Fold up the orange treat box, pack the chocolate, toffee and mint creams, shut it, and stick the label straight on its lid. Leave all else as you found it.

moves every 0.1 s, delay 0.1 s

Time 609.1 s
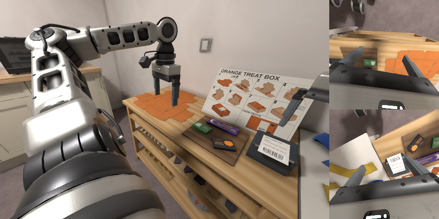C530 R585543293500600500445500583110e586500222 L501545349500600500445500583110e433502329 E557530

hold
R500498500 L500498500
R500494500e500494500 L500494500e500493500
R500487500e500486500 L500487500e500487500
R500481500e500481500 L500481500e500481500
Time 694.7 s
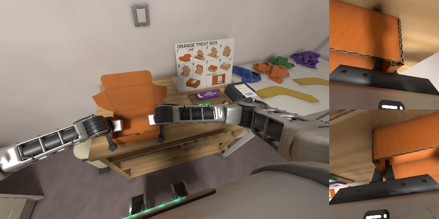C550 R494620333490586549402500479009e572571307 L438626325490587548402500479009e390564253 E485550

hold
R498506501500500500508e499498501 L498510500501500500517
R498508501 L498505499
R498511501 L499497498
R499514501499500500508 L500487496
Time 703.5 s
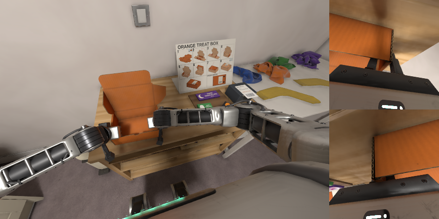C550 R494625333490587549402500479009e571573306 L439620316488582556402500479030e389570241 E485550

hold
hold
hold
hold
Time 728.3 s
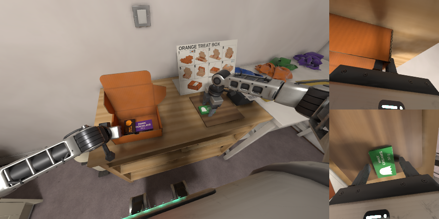C550 R563625355500600500515500401081e604550299 L439620317488582556402500479009e390570241 E485550

hold
hold
R500500500500500500497
hold
R500501501499500500497
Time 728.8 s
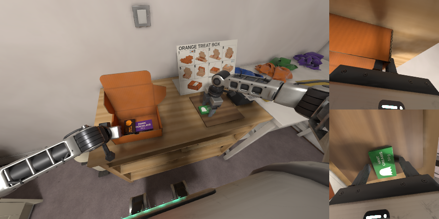C550 R564625355500600501515501401078e604550299 L439620317488582556402500479009e390570241 E485550

R499501501
R499500501500500500497
hold
R500500500500500500497
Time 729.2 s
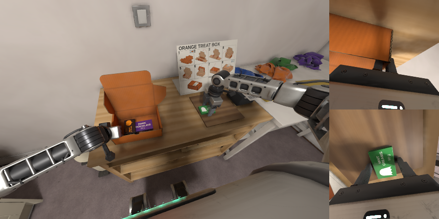C550 R563625355500600500515500401072e604551299 L439620317488582556402500479009e390570241 E485550

hold
R500501500500500500497
hold
R500501501500500500497
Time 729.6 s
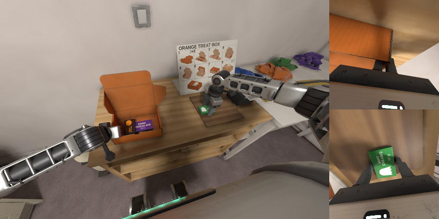C550 R563625355500600500515500401066e604551299 L439620317488582556402500479009e390570241 E485550

hold
R499500501500500500497
hold
R500500500500500499497
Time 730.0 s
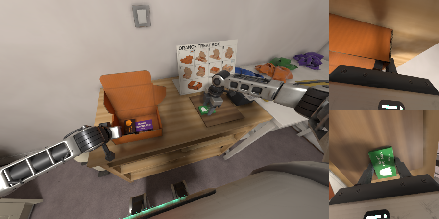C550 R563625355500600500515500401060e604551299 L439620317488582556402500479009e390570241 E485550

hold
R500501500500500500497
hold
R500501501499500500497
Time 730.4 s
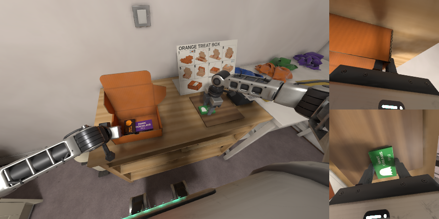C550 R564625355500600501515501401056e604551299 L439620317488582556402500479009e390570241 E485550

hold
R499492501
R499478500
R492469498500507500500
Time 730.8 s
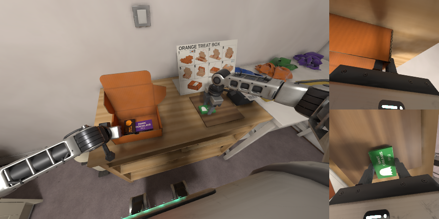C550 R563623355500600500515500401056e604550299 L439620317488582556402500479009e390570241 E485550

R479471493500519500500e501490503
R468476488500529500500
R462479486500534500500
R460480486500536500500
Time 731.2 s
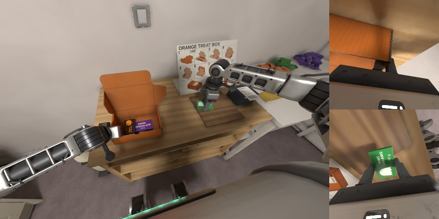C550 R551609351500600501477501403056e603547301 L439620317488582556402500479009e390570241 E485550

R459480486499537500500
R456482485499535500500
R451488485500531500500
R446494485500527500500e467507519
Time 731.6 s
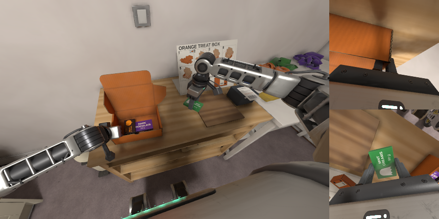C550 R532602344501600500432501427056e594549308 L439620317488582556402500479009e390570241 E485550

R441499485500523501500
R438501485500521501500
R438502485499520500500
R438501485500520500500
